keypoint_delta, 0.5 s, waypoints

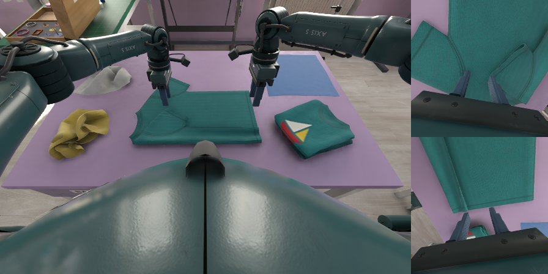R 162 399 410, 1 98 -20, 0 20 98, 44. L -148 460 469, 0 99 -17, -1 -17 -99, 41. Base. Head 0 57. Camera 1310, 0 84 54, 100 0 0

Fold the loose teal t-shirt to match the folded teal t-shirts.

R500501501501499499501500499 L500459502499514534499494545 B500500500
